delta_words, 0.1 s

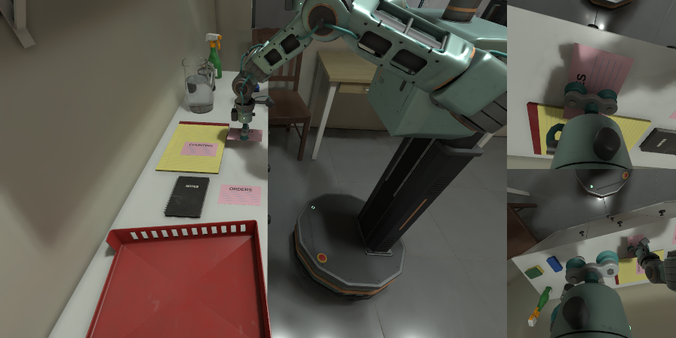R 150 200 889, 0 100 0, -5 0 -100, 40. L -18 500 707, 0 100 -2, -9 -2 -100, 0. Camera 545, 2 69 72, 100 -3 0

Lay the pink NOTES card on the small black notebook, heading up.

R right 0 L left 14 up 1 near 23 cw 7
